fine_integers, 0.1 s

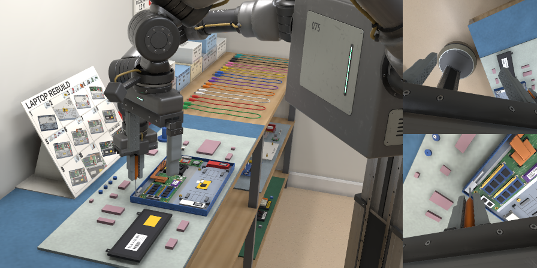R 453 -378 88, 0 -1 -100, -95 -30 0, 14. L 530 124 371, 0 0 -100, 34 -94 0, 110. Base. Camera 742 981 766, -31 -88 -37, -95 31 4
45288,-37839,8810,25265,-18575,51,1357,53040,12376,37062,-30900,-5445,11,11000,0,0,0

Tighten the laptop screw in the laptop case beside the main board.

45126,-37792,8492,18944,-24980,20,13,53075,12319,37063,-30896,-5444,16,11000,-3,-8,-2
